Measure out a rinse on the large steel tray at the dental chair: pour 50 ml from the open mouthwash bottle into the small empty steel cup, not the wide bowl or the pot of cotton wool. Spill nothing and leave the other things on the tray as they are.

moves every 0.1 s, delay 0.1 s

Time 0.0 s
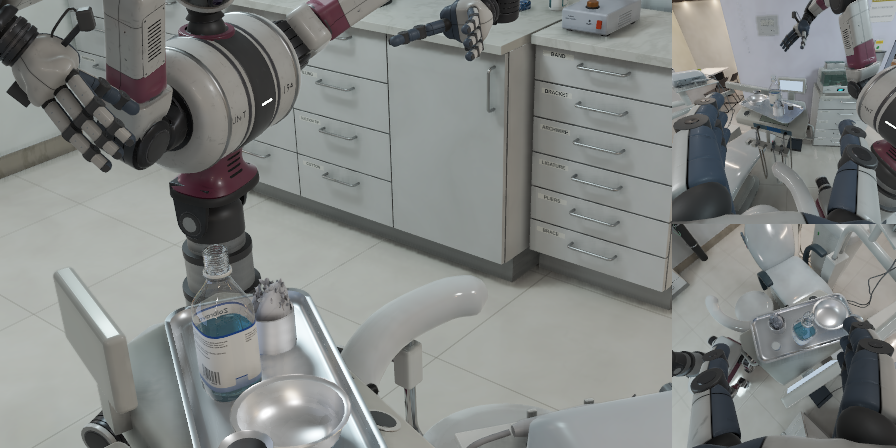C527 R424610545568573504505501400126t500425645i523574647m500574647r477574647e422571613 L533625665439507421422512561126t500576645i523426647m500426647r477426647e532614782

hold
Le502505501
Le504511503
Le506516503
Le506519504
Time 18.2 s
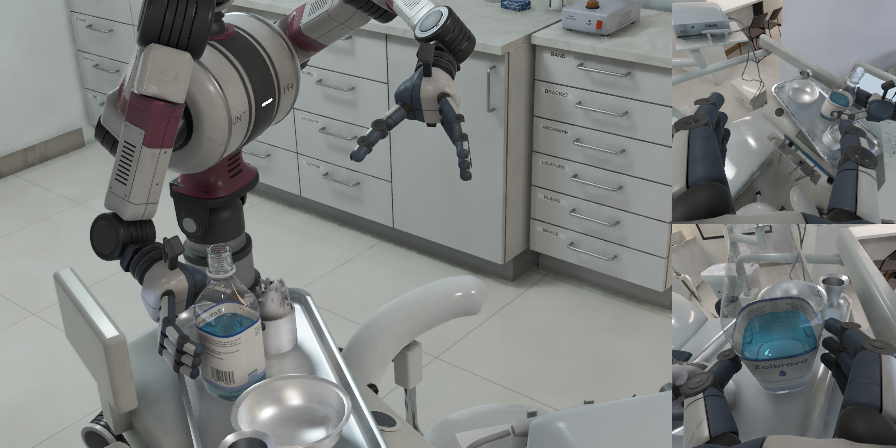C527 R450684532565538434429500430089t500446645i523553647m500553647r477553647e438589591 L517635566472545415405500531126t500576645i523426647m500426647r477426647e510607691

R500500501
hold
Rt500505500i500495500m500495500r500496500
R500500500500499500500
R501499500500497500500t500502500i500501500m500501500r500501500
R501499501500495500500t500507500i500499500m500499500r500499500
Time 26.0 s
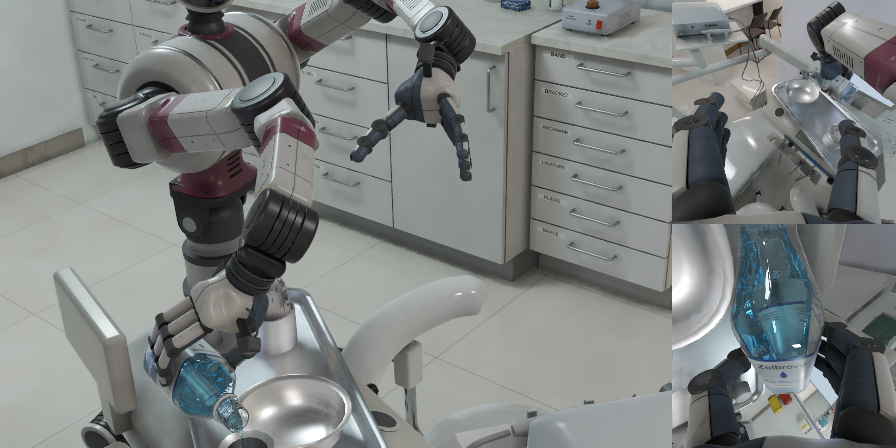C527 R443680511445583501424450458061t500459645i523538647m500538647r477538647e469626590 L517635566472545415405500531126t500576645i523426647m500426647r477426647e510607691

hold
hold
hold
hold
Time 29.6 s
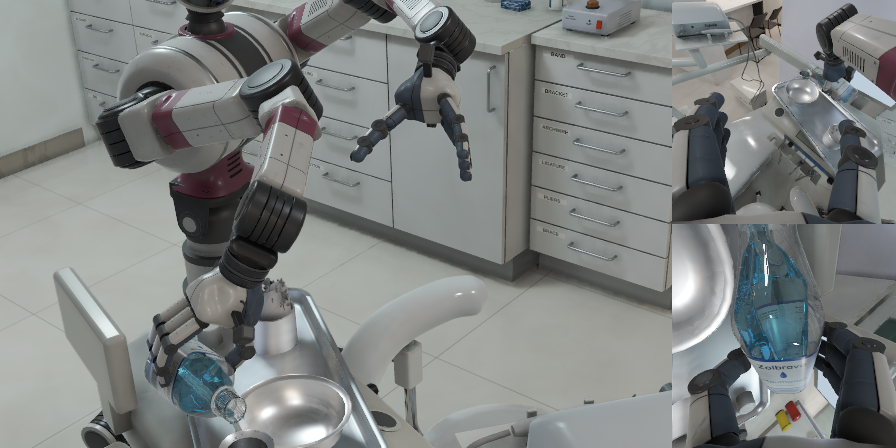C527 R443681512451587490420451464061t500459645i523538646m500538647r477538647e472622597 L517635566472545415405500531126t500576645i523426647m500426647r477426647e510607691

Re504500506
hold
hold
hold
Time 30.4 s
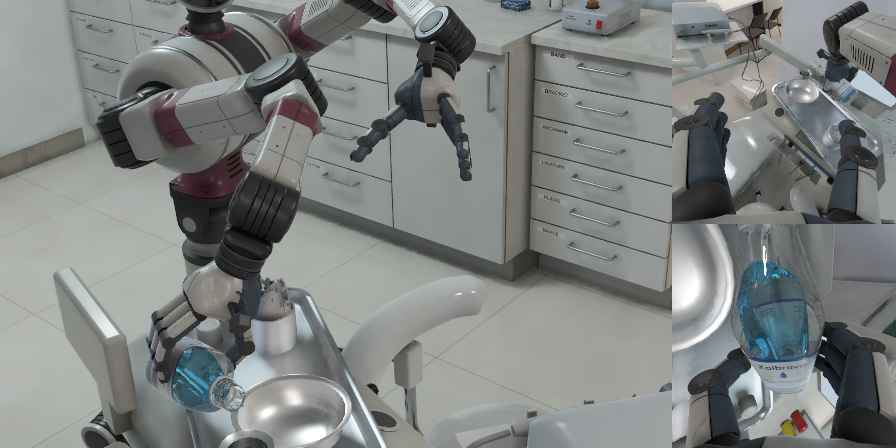C527 R443680512453588487419452466061t500459645i523538646m500538647r477538647e474622599 L517635566472545415405500531126t500576645i523426647m500426647r477426647e510607691

hold
R500496501498500499500
R500493501495500497500
R500490502493500496500
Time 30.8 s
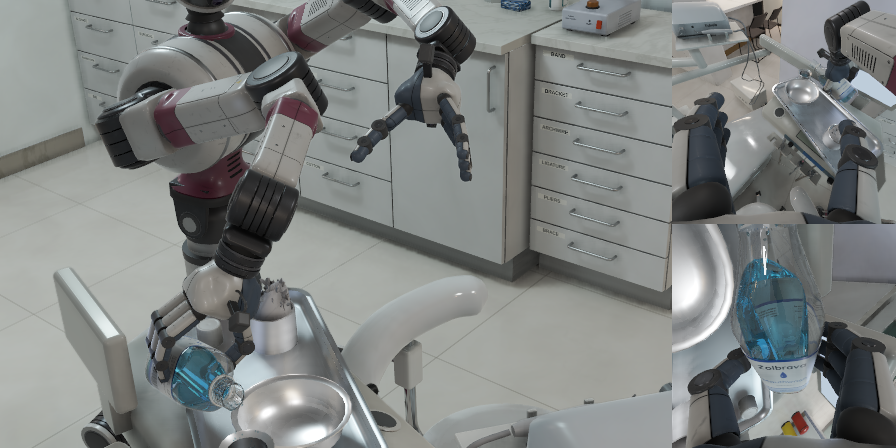C527 R443680512454588486419452467061t500459645i523538646m500538647r477538647e474621599 L517635566472545415405500531126t500576645i523426647m500426647r477426647e510607691

R499488502492500495500
R500485503490500493500
R500482504487500491500
R500480506486499490500
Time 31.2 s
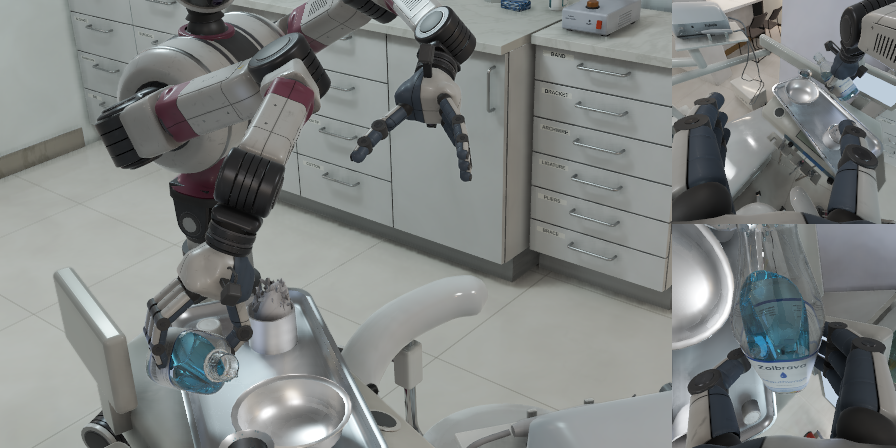C527 R443675513462589474415455473061t500459645i523538646m500538647r477538647e475616605 L517635566472545415405500531126t500576645i523426647m500426647r477426647e510607691

R500480508486498488500
R501483509487497487500
R502485510489495486500
R502487510491493485500
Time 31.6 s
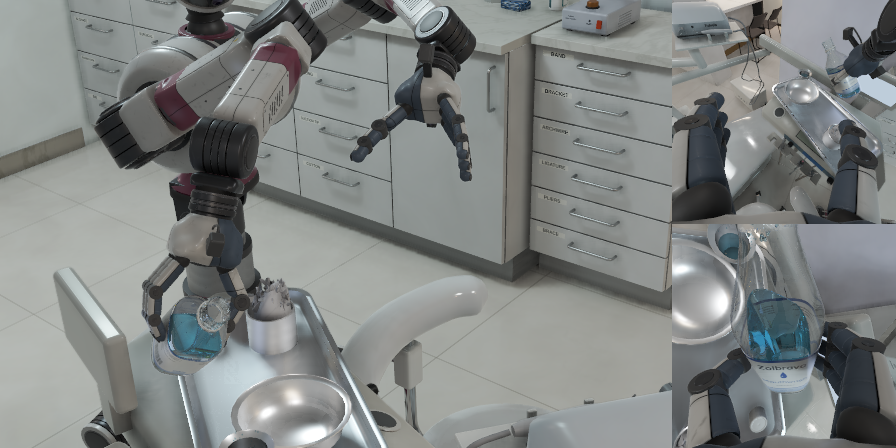C527 R444667516481586453408468478061t500459645i523538646m500538647r477538647e472602619 L517635566472545415405500531126t500576645i523426647m500426647r477426647e510607691

R502489511492492485500
R502492512492491485500
R502494511492490486500e456458507
R502495511493489486500e446458501
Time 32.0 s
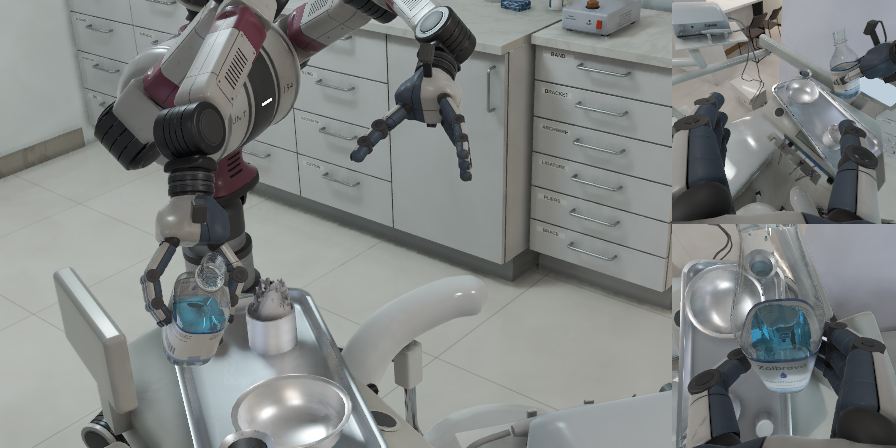C527 R445664519503582442406483470061t500459645i523538646m500538647r477538647e463589624 L517635566472545415405500531126t500576645i523426647m500426647r477426647e510607691

R503497512493488487500e446465497
R503500513493488487500e465480496
R503502512492487488500e491496496
R504502510491487488500e501503492
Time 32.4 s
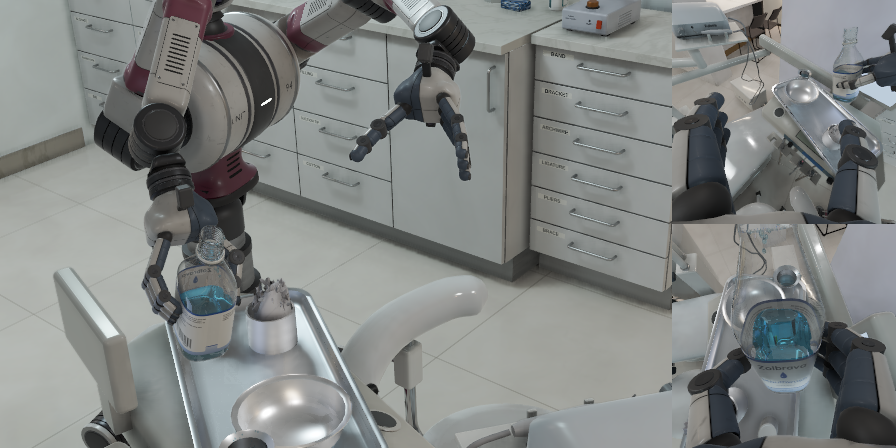C527 R447663524528572436410496456061t500459645i523538646m500538647r477538647e443575625 L517635566472545415405500531126t500576645i523426647m500426647r477426647e510607691

R504503509491487489500e501504486
R502505509490487489500e507509480
R501507509490487490500e508512475
R503510509490487491500
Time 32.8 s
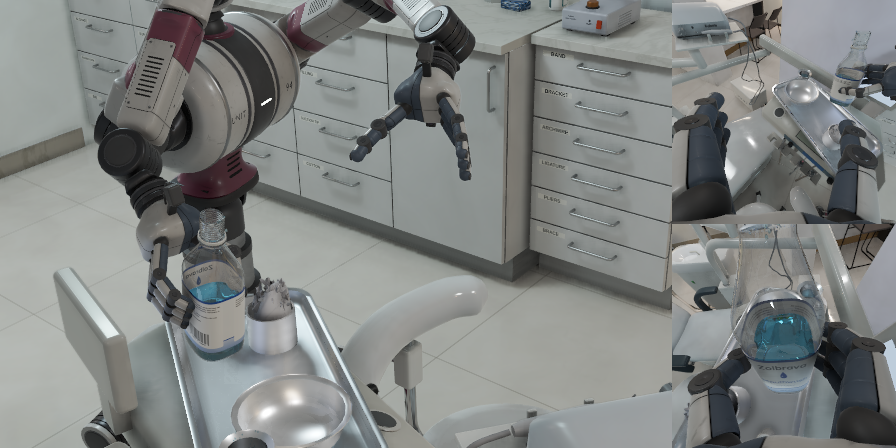C527 R449665528553554435421502438061t500459645i523538646m500538647r477538647e446579617 L517635566472545415405500531126t500576645i523426647m500426647r477426647e510607691

R504512508491488492500
R502515507492489493500
R502518506493490494500
R502522505495492496500
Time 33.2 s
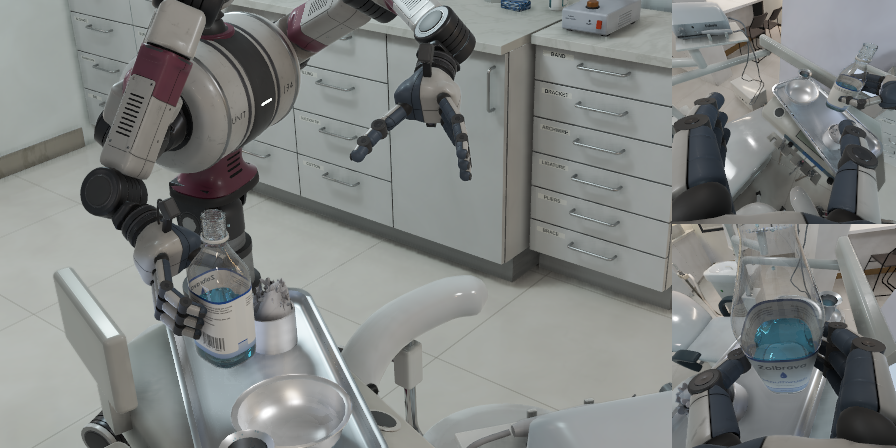C527 R451671531568540438432501426061t500459645i523538646m500538647r477538647e442583602 L517635566472545415405500531126t500576645i523426647m500426647r477426647e510607691

R501525504497495498500
R500523503
R500518502e495510483
R501513501e494506488
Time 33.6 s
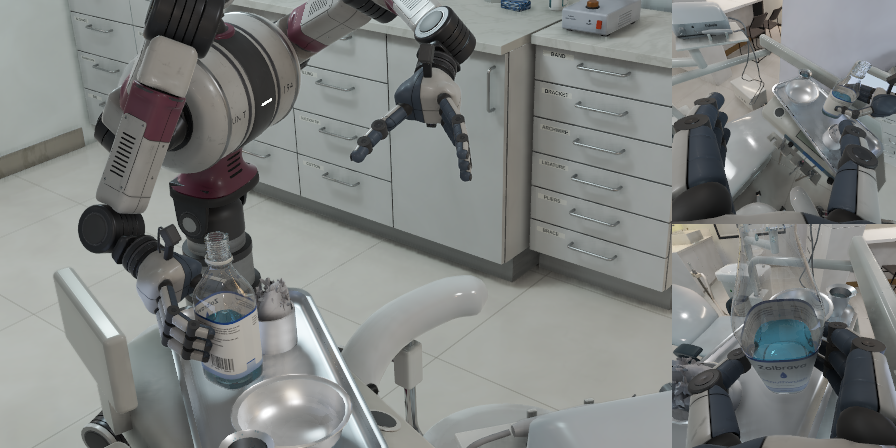C527 R451681532571537440436500423061t500459645i523538646m500538647r477538647e440590591 L517635566472545415405500531126t500576645i523426647m500426647r477426647e510607691

R500509501
R499505501
hold
hold
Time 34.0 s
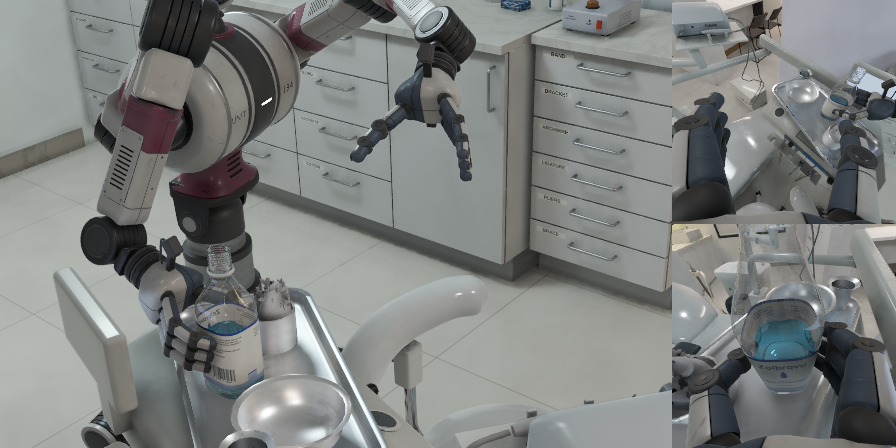C527 R451684532571537440436500423061t500459645i523538646m500538647r477538647e439591589 L517635566472545415405500531126t500576645i523426647m500426647r477426647e510607691

R500500500t500520496i500489498m500488498r500489498
Rt500507500i500496500m500496500r500496500
Rt500499500i500501500m500501500r500501500
Rt500498500i500502500m500502500r500502500
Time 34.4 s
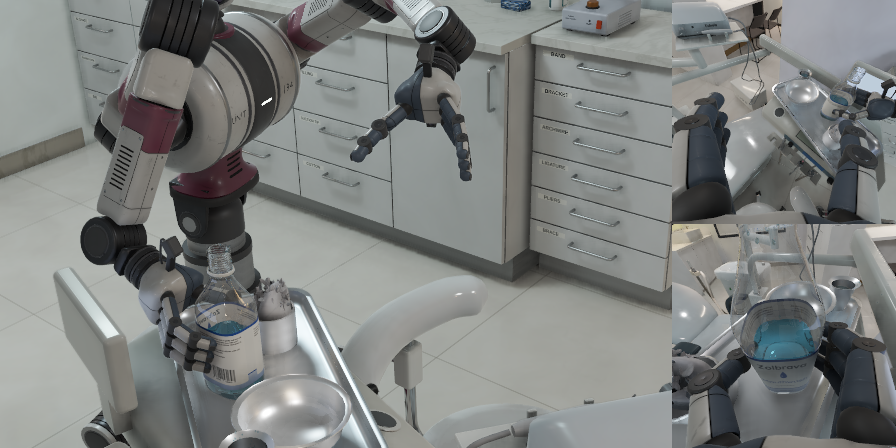C527 R451684532571537440436500423063t500458645i523539647m500539647r477538647e439591589 L517635566472545415405500531126t500576645i523426647m500426647r477426647e510607691

Rt500497500i500503500m500503500r500503500
Rt500497500i500504500m500504500r500504500
Rt500492500i500509500m500509500r500509500
Rt500492500
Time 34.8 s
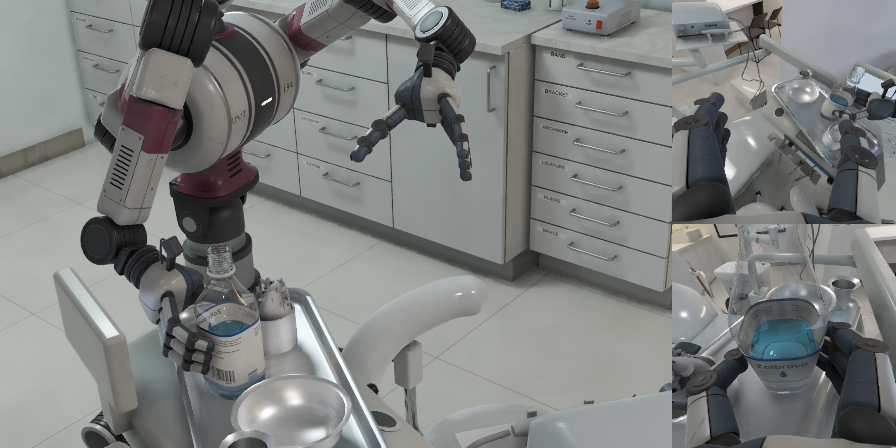C527 R451684532571537440436500423071t500454645i523543647m500543647r477542647e439591589 L517635566472545415405500531126t500576645i523426647m500426647r477426647e510607691

Rt500495500i500505500m500505500
Rm500501500r500502500
R500499500t500497500i500503500m500503500r500504500
R499495501t500494500i500506500m500506500r500506500
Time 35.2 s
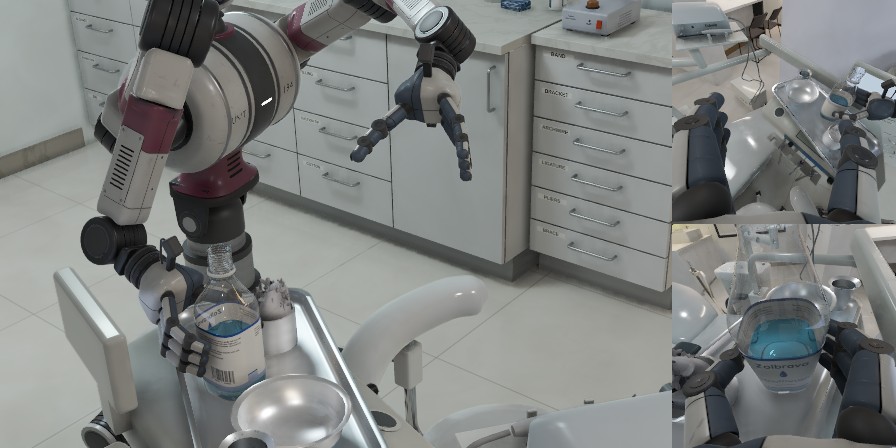C527 R451683532571537440436500423083t500449645i523549647m500550647r477549647e439591589 L517635566472545415405500531126t500576645i523426647m500426647r477426647e510607691

R497489502i500506500r500506500
R495483504
R494478505
R493472506
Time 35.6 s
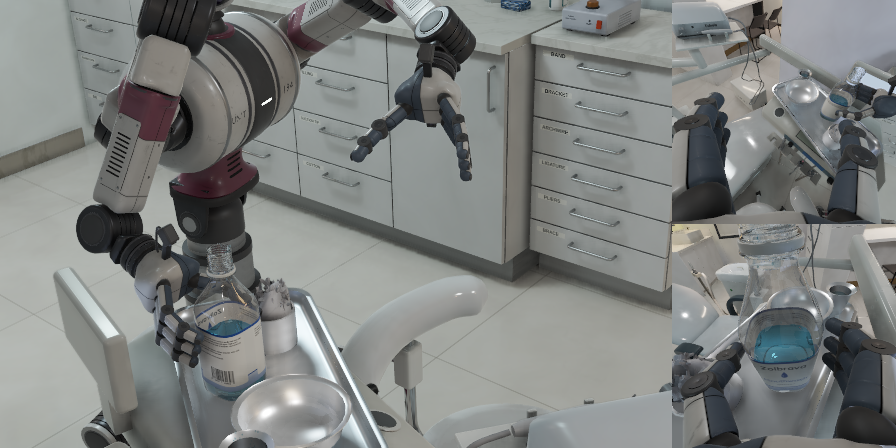C527 R449677534571537440436500423093t500444645i523555647m500555647r477555647e438586594 L517635566472545415405500531126t500576645i523426647m500426647r477426647e510607691

R492467507
R490462508e503482535
R490460508e513488537
R491461507e520495535
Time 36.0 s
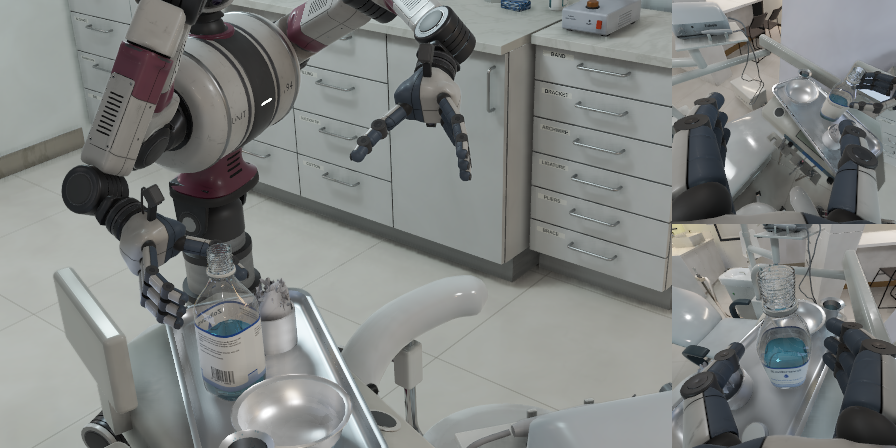C527 R446664537571537440436500423094t500443645i523555647m500555647r477555647e438580604 L517635566472545415405500531126t500576645i523426647m500426647r477426647e510607691

R492464507e515496530
R493470505e506495525
R494474504e505497519
R495481503e508501513
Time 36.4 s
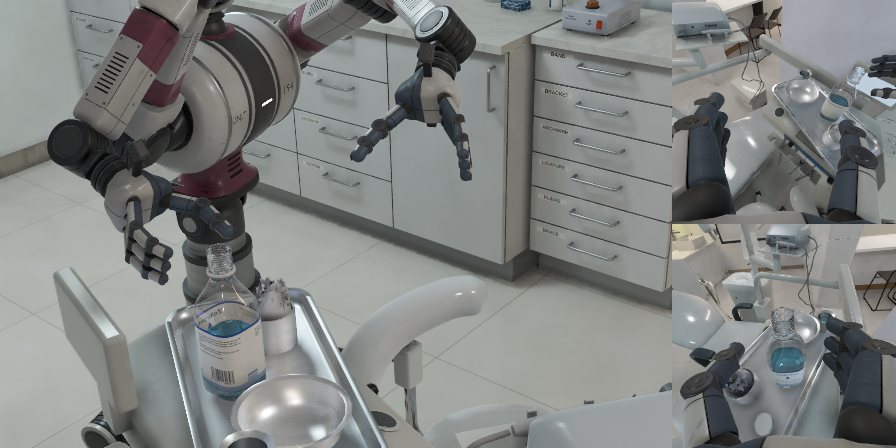C527 R443650540571538440436500423094t500443645i523555647m500555647r477555647e443577617 L517635566472545415405500531126t500576645i523426647m500426647r477426647e510607691

R498486502e509502508
R499492501e505502504
hold
hold
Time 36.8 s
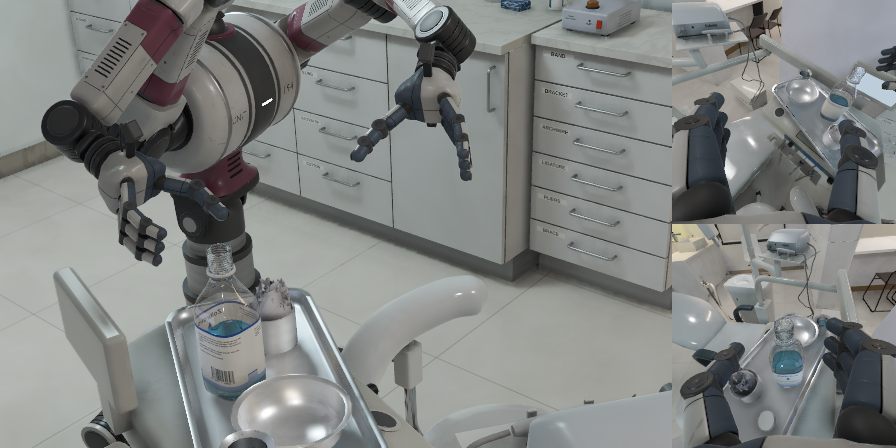C527 R442645540571538440436500423094t500443645i523555647m500555647r477555647e447578622 L517635566472545415405500531126t500576645i523426647m500426647r477426647e510607691

hold
hold
hold
hold
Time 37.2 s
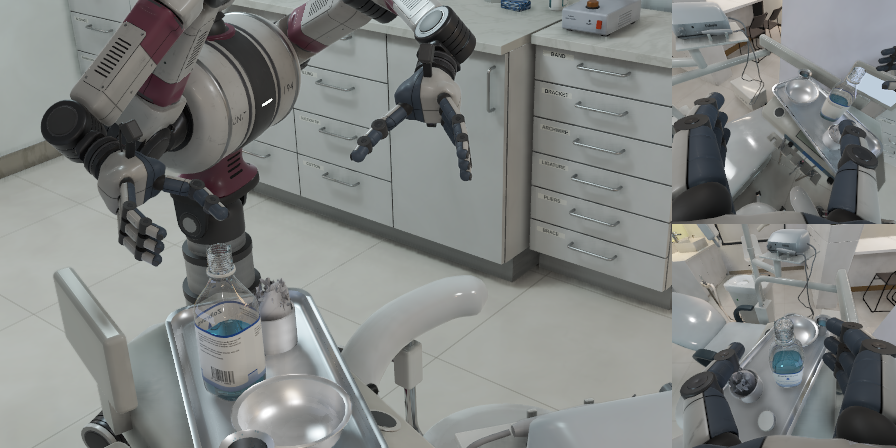C527 R442645540571537440436500423094t500443645i523555647m500555647r477555647e447578621 L517635566472545415405500531126t500576645i523426647m500426647r477426647e510607691

hold
hold
hold
hold
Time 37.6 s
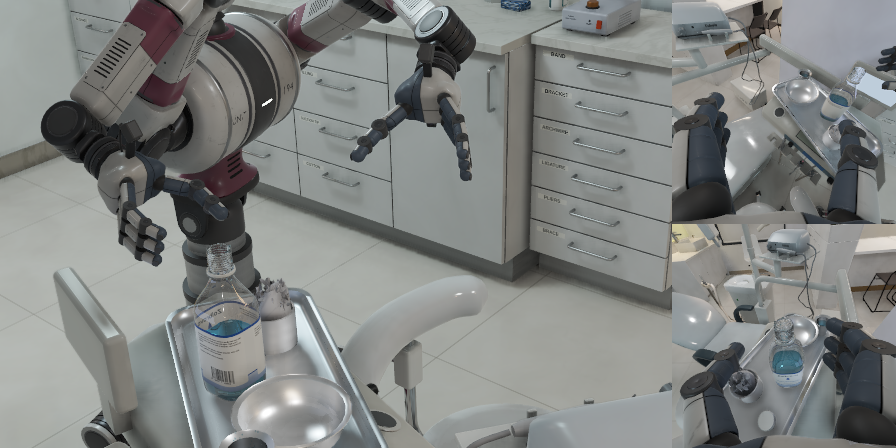C527 R442645540571537440436500423094t500443645i523555647m500555647r477555647e447578621 L517635566472545415405500531126t500576645i523426647m500426647r477426647e510607691

hold
hold
hold
hold
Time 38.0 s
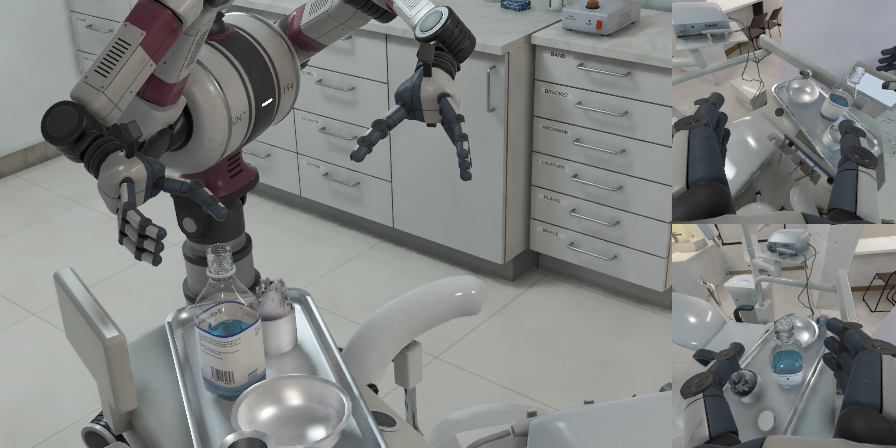C527 R442645540571537440436500423094t500443645i523555647m500555647r477555647e447578621 L517635566472545415405500531126t500576645i523426647m500426647r477426647e510607691

hold
hold
hold
hold
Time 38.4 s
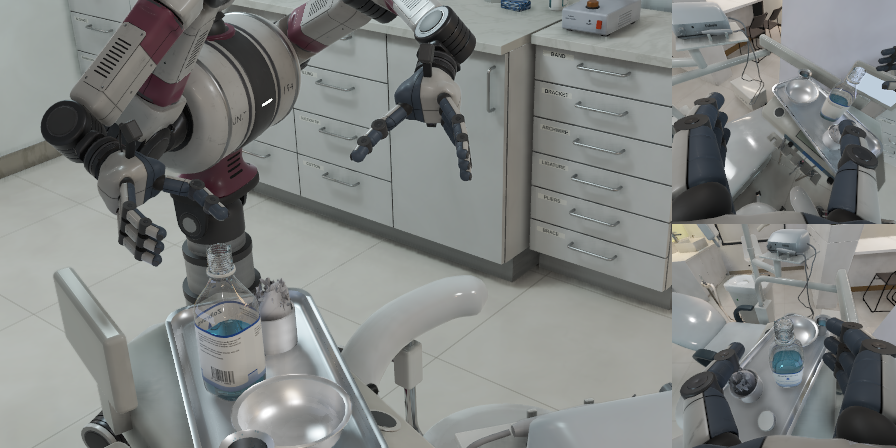C527 R442645540571537440436500423094t500443645i523555647m500555647r477555647e447578621 L517635566472545415405500531126t500576645i523426647m500426647r477426647e510607691

done
